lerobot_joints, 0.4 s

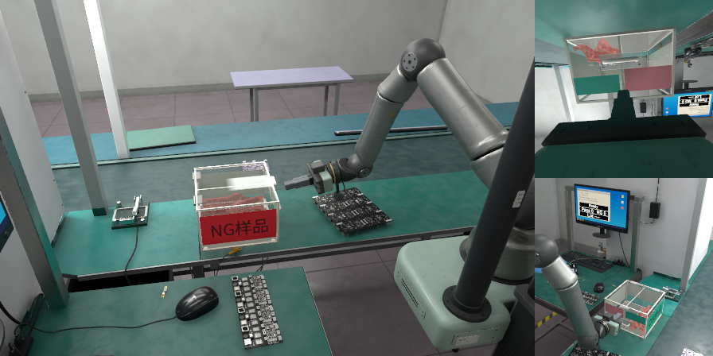R joints -20 50 5 116 109 69 -167, 440 402 112, -1 98 -21, -100 -1 0, 0. Torso joints 529. Camera -549 634 754, 84 -14 -52, -17 -99 0
{"j1.pos": -19.9, "j2.pos": 49.8, "j3.pos": 5.5, "j4.pos": 115.7, "j5.pos": 108.7, "j6.pos": 69.0, "j7.pos": -167.3, "grip.pos": 0, "t1.pos": 529.5}

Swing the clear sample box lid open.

{"j1.pos": -22.5, "j2.pos": 50.1, "j3.pos": 6.9, "j4.pos": 112.9, "j5.pos": 111.1, "j6.pos": 65.8, "j7.pos": -165.7, "grip.pos": 0, "t1.pos": 529.5}
